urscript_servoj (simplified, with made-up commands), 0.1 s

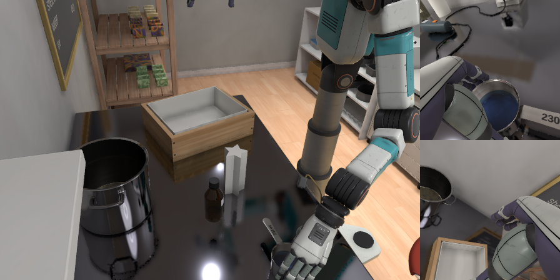R joints 115 18 -90 111 -103 90 -88, 448 58 509, 0 0 -100, 100 0 0, 93, tips 15 -10 122, 21 103 119, 4 105 123, -13 105 119, -28 101 98. L joints -15 15 43 93 28 -52 19, 312 562 41, 25 -18 -95, -57 -82 1, 93, tips 15 10 122, 21 -103 119, 4 -105 123, -13 -106 119, -28 -101 98. Torso joints 657. Camera 546 1017 718, -8 -82 -57, -100 10 0
right: servoj([2.0000, 0.3183, -1.5753, 1.9317, -1.7903, 1.5763, -1.5281])
right: rq_move(0)
right: set_thumb([0.015, -0.010, 0.122])
right: set_index([0.021, 0.103, 0.119])
right: set_middle([0.004, 0.105, 0.123])
right: set_ring([-0.013, 0.105, 0.119])
right: set_little([-0.028, 0.101, 0.098])
left: servoj([-0.2657, 0.2639, 0.7549, 1.6302, 0.4832, -0.9105, 0.3275])
left: rq_move(0)
left: set_thumb([0.015, 0.010, 0.122])
left: set_index([0.021, -0.103, 0.119])
left: set_middle([0.004, -0.105, 0.123])
left: set_ring([-0.013, -0.106, 0.119])
left: set_little([-0.028, -0.101, 0.098])
set_torso([0.657])

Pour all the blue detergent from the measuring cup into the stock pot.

left: servoj([-0.2505, 0.2575, 0.7413, 1.5912, 0.4721, -0.8751, 0.3190])
left: rq_move(12)
left: set_thumb([0.015, -0.002, 0.124])
left: set_index([0.021, -0.098, 0.121])
left: set_middle([0.004, -0.102, 0.123])
left: set_ring([-0.013, -0.102, 0.119])
left: set_little([-0.028, -0.100, 0.099])
